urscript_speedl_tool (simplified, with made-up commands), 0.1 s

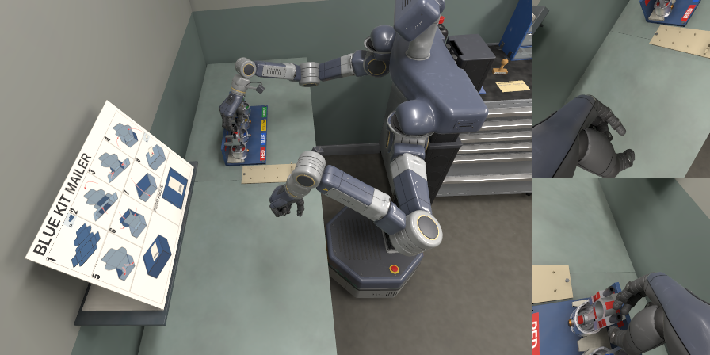R -211 918 1046, 0 100 0, -69 0 -73, 22, tips 15 29 124, 24 66 125, 7 66 125, -10 40 66, -21 39 59. L 3 833 556, 24 96 -11, 87 -26 -43, 12, tips 15 -27 124, 15 -65 125, 7 -43 74, -10 -40 66, -22 -39 60. Base. Camera 1074, -7 77 64, 100 9 0

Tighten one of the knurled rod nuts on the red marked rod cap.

right: speedl(in_tool([0.000, 0.000, 0.000, 0.00, 0.00, 0.00]), a=5)
right: rq_move(216)
right: set_thumb([0.000, 0.000, 0.000])
right: set_index([0.000, 0.000, 0.000])
right: set_middle([0.000, 0.000, 0.000])
right: set_ring([0.000, 0.000, 0.000])
right: set_little([0.000, 0.000, 0.000])
left: speedl(in_tool([0.000, 0.000, 0.000, 0.00, 0.00, 0.00]), a=5)
left: rq_move(224)
left: set_thumb([0.000, 0.000, 0.000])
left: set_index([0.000, 0.000, 0.000])
left: set_middle([0.000, 0.000, 0.000])
left: set_ring([0.000, 0.000, 0.000])
left: set_little([0.000, 0.000, 0.000])
set_base([0.000, 0.000, 0.00])
